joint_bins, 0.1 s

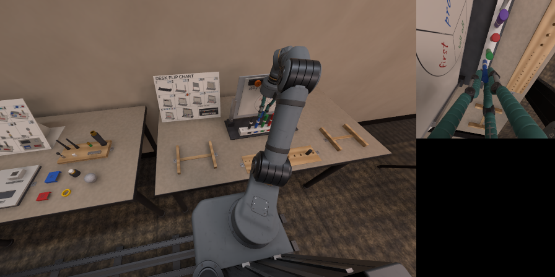R joints 35 -11 29 81 -24 83 162, 557 -249 178, 0 1 -100, -50 -87 -1, 18. Torso joints 688. Base. Camera 13 156 735, 60 -11 -79, -17 -98 0

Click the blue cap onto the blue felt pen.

128 128 129 134 131 119 131 1 128 128 128 128
